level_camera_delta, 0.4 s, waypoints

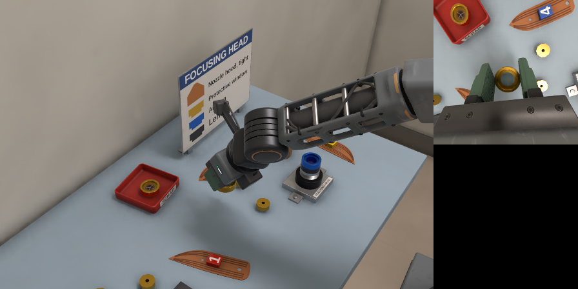R 12 659 701, -35 84 42, 78 1 63, 39. Camera 753, 0 64 77, 100 0 0

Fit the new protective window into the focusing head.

R642472546502527500490
